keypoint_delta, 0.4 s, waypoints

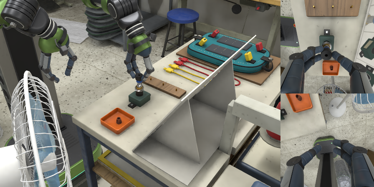R -255 484 767, 0 100 0, -76 0 -65, 27, tips 0 -23 145, 12 21 146, -12 21 147. L -8 535 836, 0 100 0, 72 0 -70, 20, tips 0 19 145, 12 -18 146, -12 -19 146. Base. Camera 647, -1 59 81, 100 1 0

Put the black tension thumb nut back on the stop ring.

R500500500503501502496500496t500500500i500500500m500500500 L499500500523501521476501479t500506500i500492500m500494500 B500500500
